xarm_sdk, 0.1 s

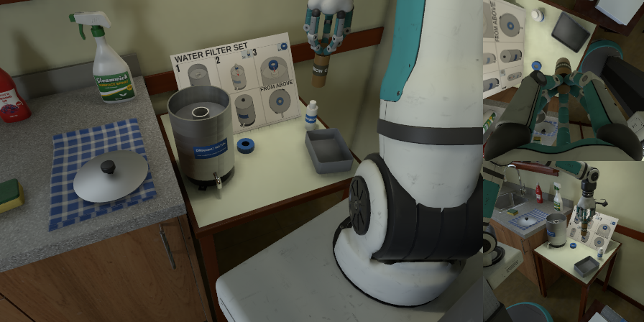R 515 -306 378, 0 1 -100, -66 75 1, 14, tips 0 -15 146, 15 -4 146, 9 13 146, -9 13 146, -14 -4 146. Base. Camera -35 282 741, 62 -38 -69, -55 -84 -4
arm.set_servo_cartesian([514.7, -306.3, 378.1, 179.6, 0.5, -138.4])
arm.set_gripper_position(77)
arm.move_thumb(0.0, -14.6, 145.6)
arm.move_index(14.5, -4.2, 146.0)
arm.move_middle(8.7, 12.9, 146.3)
arm.move_ring(-8.9, 12.6, 145.8)
arm.move_little(-14.2, -4.4, 145.6)
base.move(0.0, 0.0, 0.0)

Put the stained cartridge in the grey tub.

arm.set_servo_cartesian([494.8, -346.3, 346.1, 179.8, -0.2, -139.9])
arm.set_gripper_position(144)
arm.move_thumb(0.0, 14.0, 123.9)
arm.move_index(-24.2, 7.7, 110.2)
arm.move_middle(-15.3, -21.0, 109.4)
arm.move_ring(14.9, -19.4, 110.9)
arm.move_little(22.6, 7.3, 110.9)
base.move(-0.1, 0.0, 0.0)
